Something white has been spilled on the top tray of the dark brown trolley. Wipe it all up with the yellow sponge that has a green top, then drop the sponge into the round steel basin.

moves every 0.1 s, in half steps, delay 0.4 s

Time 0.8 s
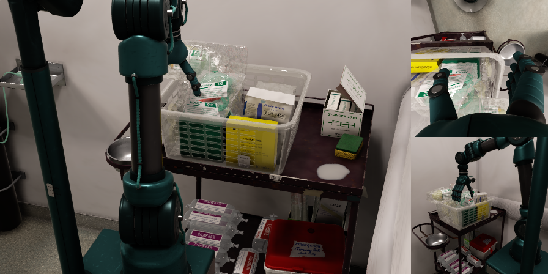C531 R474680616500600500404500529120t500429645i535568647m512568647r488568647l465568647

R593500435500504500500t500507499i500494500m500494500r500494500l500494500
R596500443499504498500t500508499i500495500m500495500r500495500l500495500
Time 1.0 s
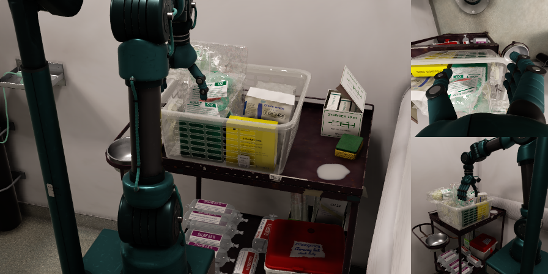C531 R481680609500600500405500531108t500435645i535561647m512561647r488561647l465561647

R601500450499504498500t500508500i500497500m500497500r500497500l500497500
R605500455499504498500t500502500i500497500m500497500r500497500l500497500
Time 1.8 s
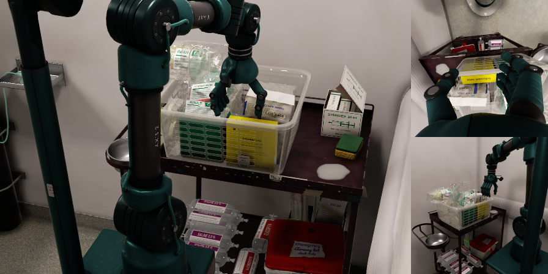C531 R521680586499600502407499536078t500449645i535545646m512545646r488545646l465545646

R611514484499504498500
R609524500499504498500
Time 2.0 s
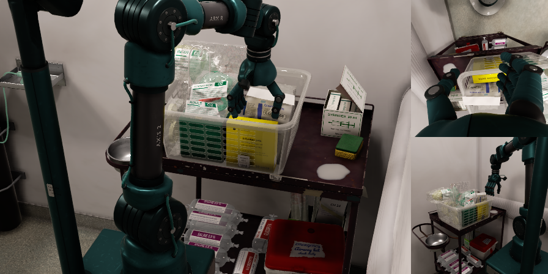C531 R533680582499600502407498537079t500449645i535547646m512547646r488547646l465547646

R606534516499504498500
R597544532500504500500
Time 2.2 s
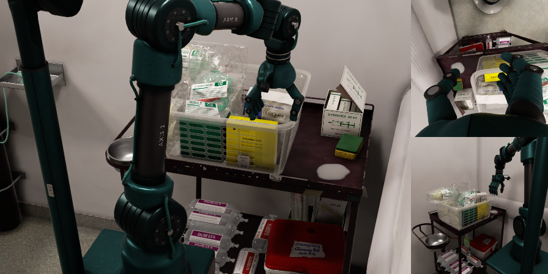C531 R544680579499600503408498538079t500450644i535547646m512547646r488547646l465547646

R588552546
R576558561501502497500
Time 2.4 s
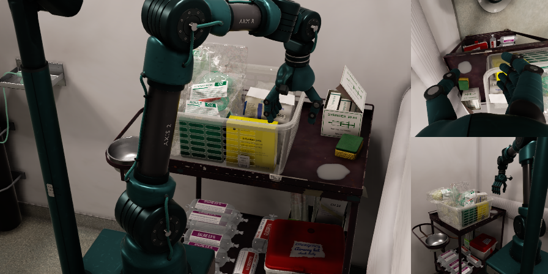C531 R556681578499600503408498540079t500450644i535548646m512548646r488548646l465548646

R565562572501502497500
R556564575
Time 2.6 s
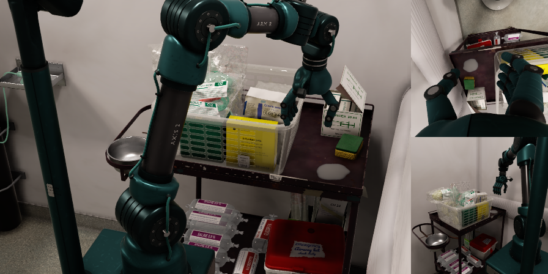C531 R566685580499600502409498541079t500450644i535548646m512548646r488548646l465548646

R554566576502502499500
R555566578
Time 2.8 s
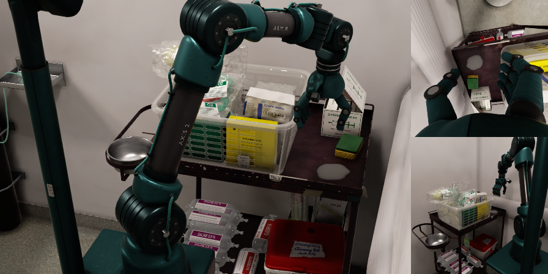C531 R575691585499600503409498542079t500450644i535548646m512548646r488548646l465548646

R554564576502502499500
R555564578
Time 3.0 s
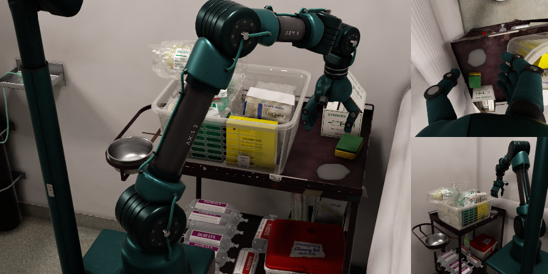C531 R581697593499600503409498542079t500450644i535548646m512548646r488548646l465548646

R555564578501502497500
R551562575501502497500
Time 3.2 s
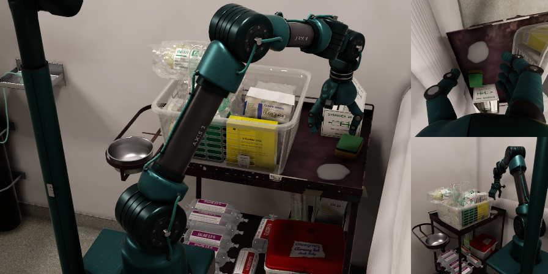C531 R587704601499600503410498543079t500450644i535548646m512548646r488548646l465548646

R547558568502502499500
R540548556502502499500
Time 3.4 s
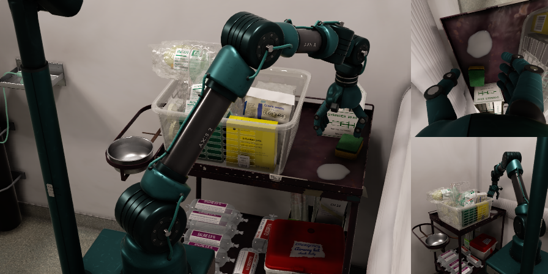C531 R594712611499600503410498544079t500450644i535548646m512548646r488548646l465548646

R531536542
R518520525
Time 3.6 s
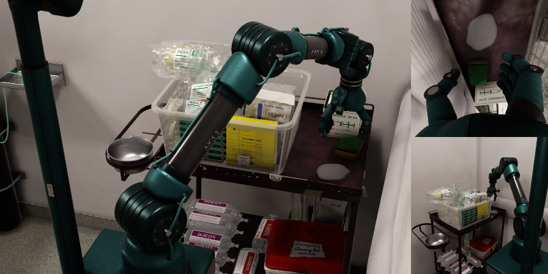C531 R598717617500600503410498544079t500450644i535548646m512548646r488548646l465548646

hold
hold
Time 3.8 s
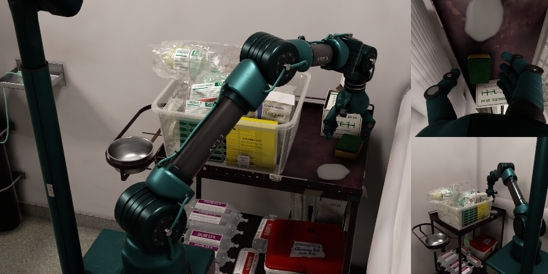C531 R603723623499600503411498545079t500450644i535548646m512548646r488548646l465548646

hold
hold
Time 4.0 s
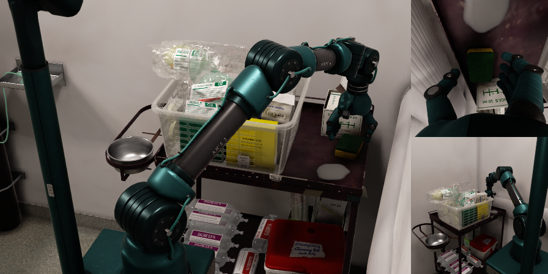C531 R606727628500600504411498545079t500450644i535548646m512548646r488548646l465548646

R500514506502500499500
R499528513506500498500
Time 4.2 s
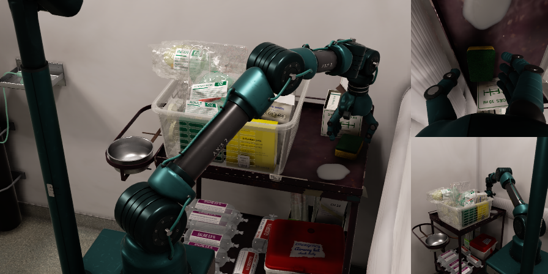C531 R606727628500600504411498545079t500450644i535548646m512548646r488548646l465548646

R496534517
R490526514504498499500
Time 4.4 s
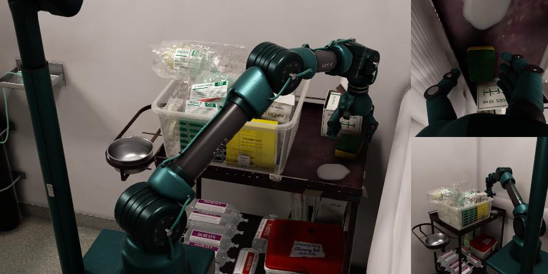C531 R606727628500600504411498545079t500450644i535548646m512548646r488548646l465548646

R481518513
R476504511
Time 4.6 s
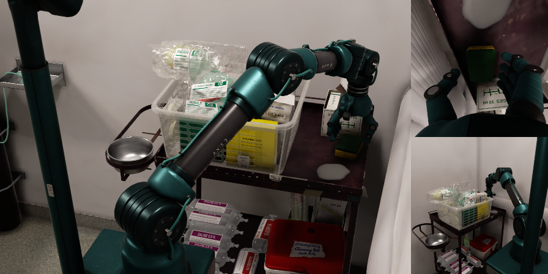C531 R606730629501600505411498545079t500450644i535548646m512548646r488548646l465548646

R477498513
R480498510
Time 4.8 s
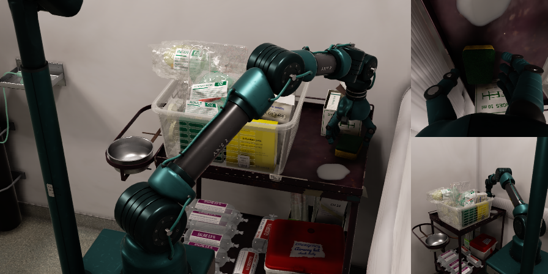C531 R605732631501600507410498544079t500450644i535548646m512548646r488548646l465548646

R496500501
R512498493
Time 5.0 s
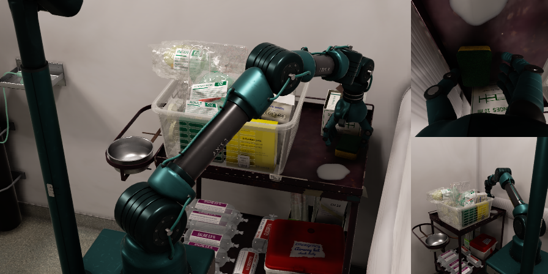C531 R602733632501600507410498544079t500450644i535548646m512548646r488548646l465548646

R514498493
hold
